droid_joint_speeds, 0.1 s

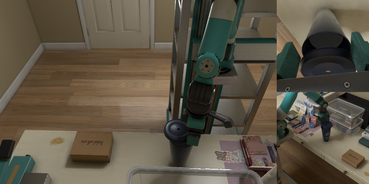R joints 21 27 115 0 38 81, 614 -246 209, 0 0 -100, 98 -21 0, 82. Torso joints 685. Camera 1154 -386 871, -75 -7 -66, -6 100 -4

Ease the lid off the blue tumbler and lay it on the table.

[0.17, -0.07, 0.06, 0.00, 0.02, -0.82, 0.18, 0.000]
